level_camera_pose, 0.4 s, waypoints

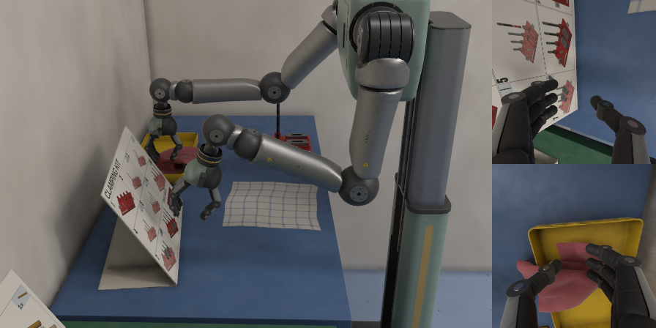R -288 779 1691, -4 100 1, -100 -4 5, 36, tips 0 -28 145, 23 26 147, 0 26 146, -23 26 147. L -152 713 1220, -33 94 3, 94 33 -6, 50, tips 0 35 145, 23 -33 147, 0 -33 147, -23 -33 147. Base. Camera 1699, -1 43 90, 100 2 0
R428695673496600501400496505036t500500500i500500500m500500500r500500500 L462678555467594503594533494050t500500500i500500500m500500500r500500500 B500500500

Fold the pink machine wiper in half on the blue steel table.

R428700674498600500400498505031t500503500i500497499m500499500r500497499
